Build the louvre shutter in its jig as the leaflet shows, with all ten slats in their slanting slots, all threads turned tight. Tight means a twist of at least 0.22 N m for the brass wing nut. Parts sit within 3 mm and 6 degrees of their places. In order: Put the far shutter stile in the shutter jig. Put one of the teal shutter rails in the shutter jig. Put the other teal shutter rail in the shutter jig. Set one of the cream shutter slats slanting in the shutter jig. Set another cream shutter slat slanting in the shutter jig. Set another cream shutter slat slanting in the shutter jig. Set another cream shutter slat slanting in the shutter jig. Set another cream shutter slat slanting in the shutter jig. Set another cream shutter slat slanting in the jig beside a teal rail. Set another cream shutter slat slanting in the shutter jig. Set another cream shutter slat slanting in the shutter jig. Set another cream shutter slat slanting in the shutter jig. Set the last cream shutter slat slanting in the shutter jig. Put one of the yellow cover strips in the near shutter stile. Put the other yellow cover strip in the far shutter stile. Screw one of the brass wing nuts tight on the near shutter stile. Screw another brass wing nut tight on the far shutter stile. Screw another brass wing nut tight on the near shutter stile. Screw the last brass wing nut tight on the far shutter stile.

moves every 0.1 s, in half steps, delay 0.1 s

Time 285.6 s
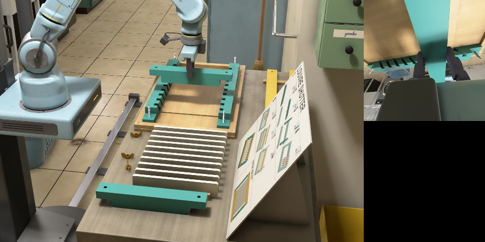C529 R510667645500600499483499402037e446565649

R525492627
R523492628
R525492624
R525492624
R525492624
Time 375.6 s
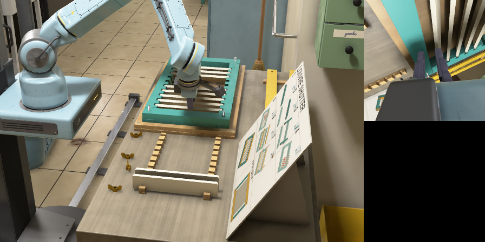C529 R505678590505595532517468593020e473591638

R484498371480500502500e514528433
R483498366480500502500e511530430
R483498366480500502500
R484498368481500504500
R484496365481500504500
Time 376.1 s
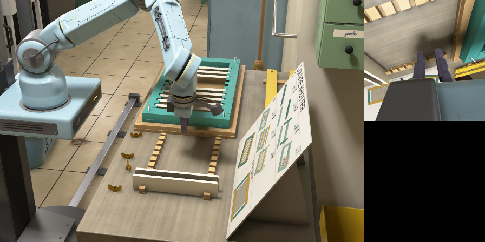C529 R500677554502599515517485597020e476600617

R485496372480500502500
R485498383482500501500
R490510419487500501500
R496520452493500501500
R501514480
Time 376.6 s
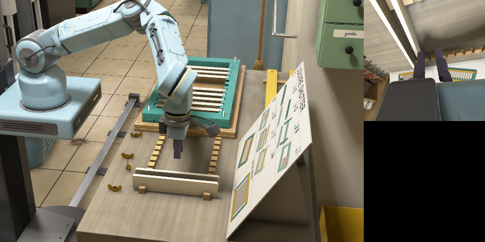C529 R496678525499600501517499599020e474609601

hold
hold
hold
hold
R498506486
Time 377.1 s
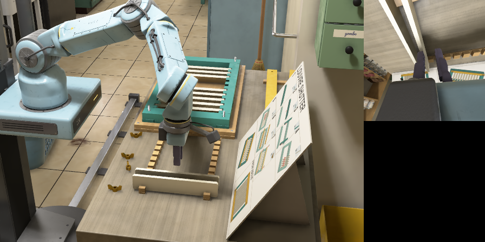C529 R496679523499600500517500599020e474609600

R495512474
R495522480
R500528494
R501530501
R500526500
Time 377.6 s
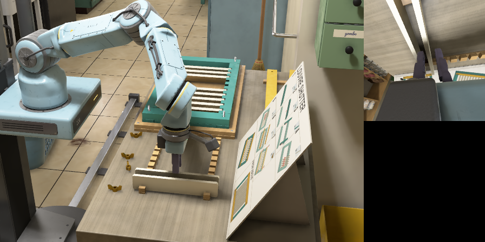C529 R496685519499600500517500599020e474614596

R501514504
R500508506
R501504504
hold
hold
